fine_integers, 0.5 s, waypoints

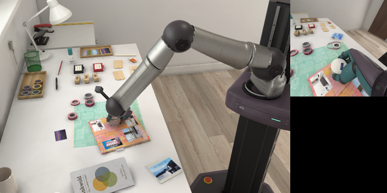R 283 -535 41, 0 -52 -85, -100 0 0, 43, tips 15 17 124, 21 73 125, 4 76 125, -12 72 122, -27 70 109. Camera 1081 190 870, -68 -47 -56, -57 82 0
28330,-53493,4081,19155,-19077,5379,4342,1475,1654,12417,2097,7348,12524,379,7642,12548,-1246,7170,12182,-2746,7022,10899

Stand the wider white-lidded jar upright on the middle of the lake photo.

28361,-53480,4066,19173,-19087,5382,8141,1498,-506,12405,2111,9550,12528,388,9745,12555,-1255,9555,12186,-2752,9600,10702
